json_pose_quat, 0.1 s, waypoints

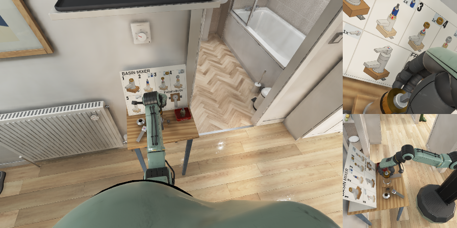R 672 -265 990, 1 0 -100, 75 -66 0, 40, tips 16 26 148, 31 84 150, 9 85 150, -13 52 67. Camera 95 -36 1758, 53 -30 -80, -49 -87 0
{"arm": {"position": [0.672, -0.265, 0.990], "rotation": [0.001, 0.910, 0.415, 0.004], "gripper": 0.040, "thumb": [0.016, 0.026, 0.148], "index": [0.031, 0.084, 0.150], "middle": [0.009, 0.085, 0.150], "ring": [-0.013, 0.052, 0.067]}}

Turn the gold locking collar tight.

{"arm": {"position": [0.671, -0.267, 0.991], "rotation": [0.003, 0.952, 0.305, 0.001], "gripper": 0.025, "thumb": [0.026, 0.064, 0.136], "index": [0.028, 0.065, 0.144], "middle": [0.008, 0.067, 0.143], "ring": [-0.013, 0.051, 0.067]}}
